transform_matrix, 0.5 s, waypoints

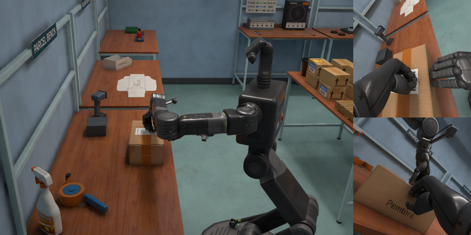R 465 46 96, 70 37 -61, 55 28 79, 19, tips 15 29 124, 21 64 125, 4 63 125, -12 65 122, -28 67 110. L 530 76 139, -10 3 -99, -78 61 10, 0, tips 14 -40 123, 22 -49 125, 4 -48 124, -13 -51 122, -28 -53 109. Base. Camera -265 1584 1012, 37 -83 -42, -91 -42 3
right matrix: -0.462 0.546 0.699 0.465 0.887 0.281 0.366 0.046 0.003 0.789 -0.614 0.096; gripper: 0.019; thumb: 0.015 0.029 0.124; index: 0.021 0.064 0.125; middle: 0.004 0.063 0.125; ring: -0.012 0.065 0.122; little: -0.028 0.067 0.110
left matrix: -0.611 -0.785 -0.102 0.530 -0.791 0.612 0.028 0.076 0.041 0.098 -0.994 0.139; gripper: 0.000; thumb: 0.014 -0.040 0.123; index: 0.022 -0.049 0.125; middle: 0.004 -0.048 0.124; ring: -0.013 -0.051 0.122; little: -0.028 -0.053 0.109
base: 0.000 0.000 0.000

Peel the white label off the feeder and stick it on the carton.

right matrix: -0.461 0.550 0.696 0.476 0.887 0.283 0.364 0.050 0.003 0.786 -0.619 0.095; gripper: 0.022; thumb: 0.015 0.030 0.124; middle: 0.004 0.069 0.127; little: -0.028 0.066 0.110
left matrix: -0.610 -0.784 -0.114 0.515 -0.791 0.611 0.032 0.102 0.045 0.110 -0.993 0.172; thumb: 0.014 -0.042 0.122; index: 0.022 -0.050 0.125; middle: 0.004 -0.049 0.125; little: -0.028 -0.054 0.109
